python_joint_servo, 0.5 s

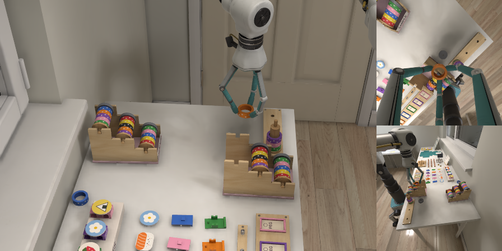R joints 84 99 -81 125 -90 89 30, 317 -412 189, 1 0 -100, -100 8 -1, 37, tips 0 -26 198, 22 13 199, -20 12 198. Torso joints 325. Base. Camera 629 727 1115, -10 -76 -64, -99 15 -2
arm.servo_j([1.472, 1.735, -1.420, 2.173, -1.562, 1.551, 0.515])
arm.gripper.move(0.037)
arm.move_thumb(0.000, -0.026, 0.198)
arm.move_index(0.022, 0.013, 0.199)
arm.move_middle(-0.020, 0.012, 0.198)
torso.move(0.325)
base.move(0.000, 0.000, 0.000)

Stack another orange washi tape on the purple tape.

arm.servo_j([1.464, 2.035, -1.571, 2.326, -1.623, 1.417, 0.371])
arm.gripper.move(0.023)
arm.move_thumb(0.000, -0.006, 0.193)
arm.move_index(0.000, -0.003, 0.190)
arm.move_middle(0.002, -0.002, 0.190)
